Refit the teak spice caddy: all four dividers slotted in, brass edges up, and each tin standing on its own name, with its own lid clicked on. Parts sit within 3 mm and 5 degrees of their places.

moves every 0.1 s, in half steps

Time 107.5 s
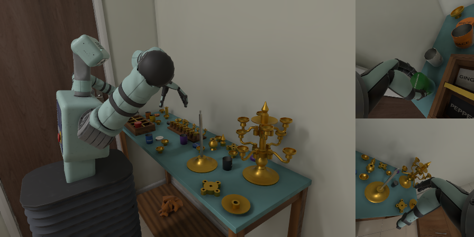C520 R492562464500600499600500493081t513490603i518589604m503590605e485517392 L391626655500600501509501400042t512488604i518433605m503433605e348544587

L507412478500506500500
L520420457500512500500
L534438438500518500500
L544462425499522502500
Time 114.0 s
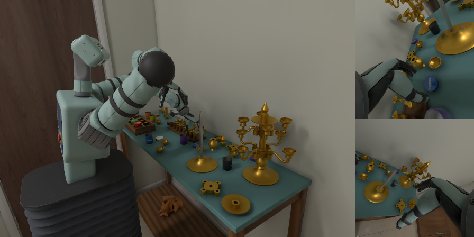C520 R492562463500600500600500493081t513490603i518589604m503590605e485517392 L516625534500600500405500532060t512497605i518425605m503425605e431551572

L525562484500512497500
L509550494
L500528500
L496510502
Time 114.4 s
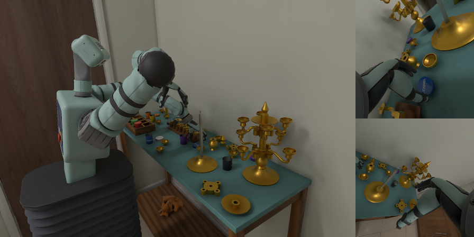C520 R492562463500600500600500493081t513490603i518589604m503590605e485517392 L518635533500600500406500535060t512497605i518425605m503425605e435561569

hold
hold
hold
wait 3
L494498501
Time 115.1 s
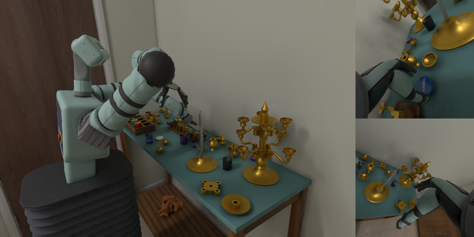C520 R492562463500600500600500493081t513490603i518589604m503590605e485517392 L518635533501600500406501535060t512497605i518425605m503425605e435561569

hold
hold
hold
L497510500499500502500
L496524502e506516492
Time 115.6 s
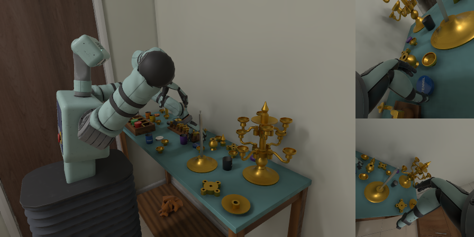C520 R492562463500600500600500493081t513490603i518589604m503590605e485517392 L518636533500600500406500535060t512497605i518425605m503425605e435562569

L496528499e507518490
L496524499
L497514500
hold
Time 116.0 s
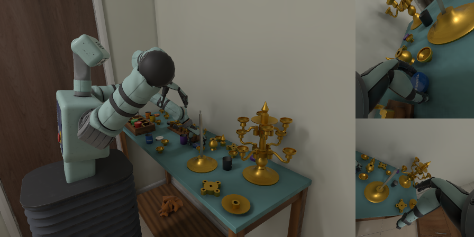C520 R492562463500600500600500493081t513490603i518589604m503590605e485517392 L518642533500600499406500535060t512497605i518425605m503425605e436565568

hold
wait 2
Lt500496500i500505500m500505500
hold
Lt500496500i500505500m500505500
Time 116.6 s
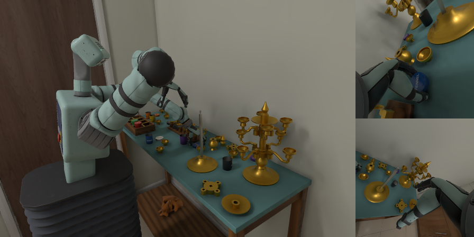C520 R492562463500600500600500493081t513490603i518589604m503590605e485517392 L518642533500600499406500535053t513494605i518429605m503429605e436565568

Lt500496500i500505500m500505500
Lt500496500i500505500m500505500
Lt500496500i500505500m500505500
Lt500501500i499500500m500505500
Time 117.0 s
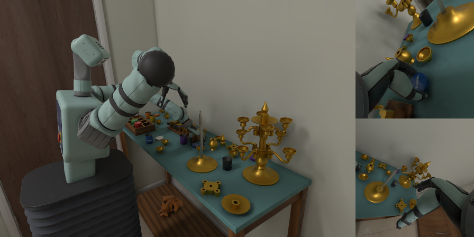C520 R492562463500600500600500493081t513490603i518589604m503590605e485517392 L518642533500600499406500535046t513492605i518433605m503433605e436565568

Lt500497500i500502500m500501500
Lt501487499i500507499m500502500
Lt501478497i500513498m500504499
L496488499t501477496i500514497m500506498
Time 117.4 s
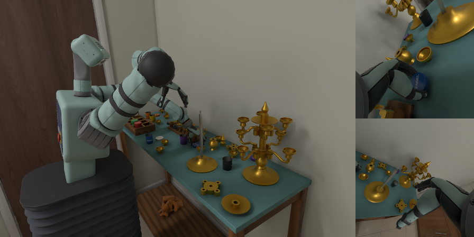C520 R492562463500600500600500493081t513490603i518589604m503590605e485517392 L518642533500600499406500535043t513489605i518434605m503434605e436565568

L496468499t501477496i499516497m501509498
L486446502502502501500m501510498
L467428508502506501500
L444430515502512504500m500509498
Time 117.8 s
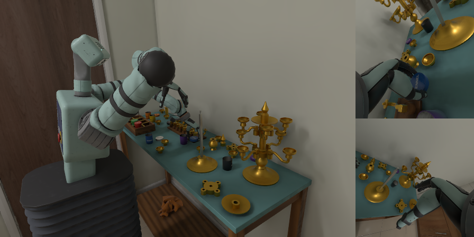C520 R492562463500600500600500493081t513490603i518589604m503590605e485517392 L513630535499600501407499538042t513490605i518435605m503435605e432558572

L422446521501518506500
L409464524501520506500
L402480527502522507500e436478545
L401488526504522508500
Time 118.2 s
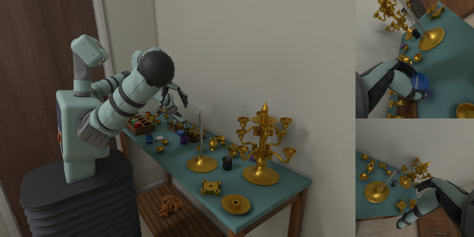C520 R492562463500600500600500493081t513490603i518589604m503590605e485517392 L496624539497600503413496550042t513490605i518435605m503435605e419550582

L401492526504522508500
L401492526504522508500
L399492524504522508500
L401492526504522508500
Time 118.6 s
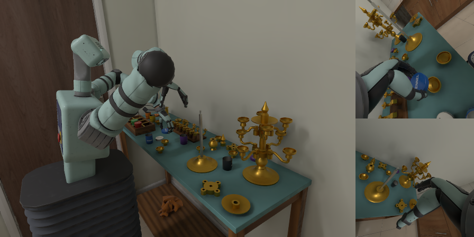C520 R492562463500600500600500493081t513490603i518589604m503590605e485517392 L472622546493599508424490564042t513490605i518435605m503435605e402548590

L401492526504522508500
L405494524502522507500
L410498523504520505500
L432508517504516505500
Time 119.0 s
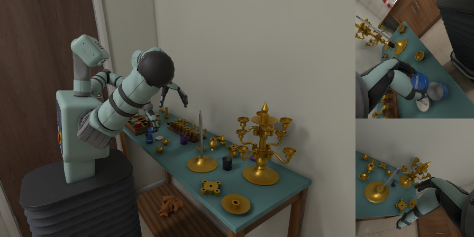C520 R492562463500600500600500493081t513490603i518589604m503590605e485517392 L453622551492599512435486575042t513490605i518435605m503435605e384547594

L466520509
L489520502
L498510499
hold
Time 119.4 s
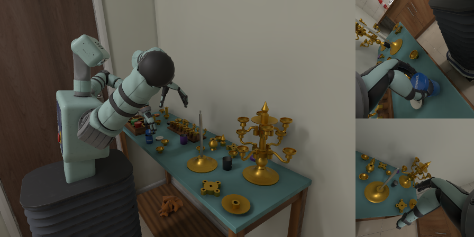C520 R492562464500600500600500493081t513490603i518589604m503590605e485517392 L450626552490599512437484576042t513490605i518435605m503435605e382548594

hold
L497496498
hold
hold
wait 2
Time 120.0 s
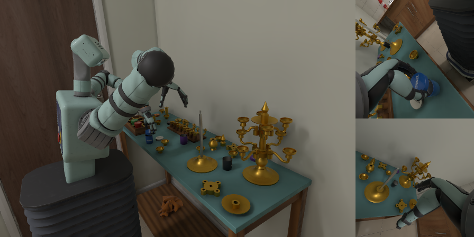C520 R492562463500600500600500493081t513490603i518589604m503590605e485517392 L450626552490599512437484576042t513490605i518435605m503435605e382548594

hold
L500498497
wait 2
L496502499500502500500
L493508500
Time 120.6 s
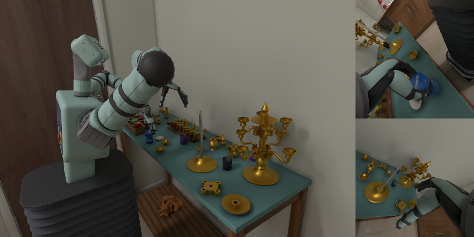C520 R492562463500600500600500493081t513490603i518589604m503590605e485517392 L450626552490599512437484576042t513490605i518435605m503435605e382549594

L492508504
L492508507
L492508507
L492508504498500499500
